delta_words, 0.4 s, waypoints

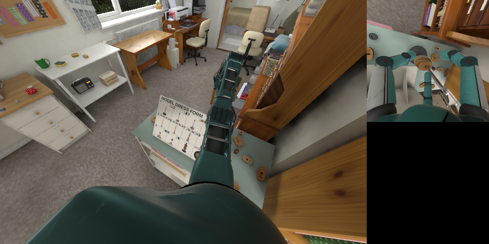R 253 478 567, 40 92 1, 64 -26 -72, 60, tips 0 -38 152, 33 19 153, -33 19 152. Base. Head 32 52. Camera 1532, 0 79 61, 100 0 0

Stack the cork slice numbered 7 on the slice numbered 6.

R right 73 up 55 near 22 tipaway 17 cw 21 open 1t500500500i500501500m500500500 E499500
